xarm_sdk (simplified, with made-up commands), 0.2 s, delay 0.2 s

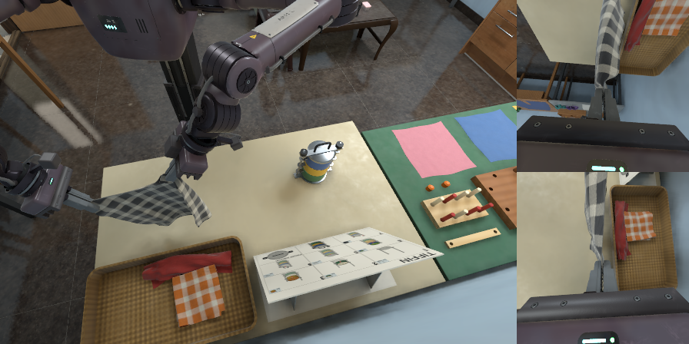R 563 -8 292, -1 47 -88, 93 34 16, 2. L 492 187 361, 21 -58 -79, 94 34 0, 2. Base. Camera 746 410 844, -50 -5 -86, -11 99 1
right.set_servo_cartesian([562.5, -7.6, 292.3, 169.5, -25.9, 114.8])
right.set_gripper_position(15)
left.set_servo_cartesian([492.4, 186.9, 361.5, -180.0, 37.7, 110.0])
left.set_gripper_position(19)
base.move(0.0, 0.0, 0.0)

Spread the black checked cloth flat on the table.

right.set_servo_cartesian([570.8, -9.4, 323.9, 168.3, -15.5, 113.5])
right.set_gripper_position(2)
left.set_servo_cartesian([496.0, 199.8, 351.2, -180.1, 43.1, 110.2])
left.set_gripper_position(0)
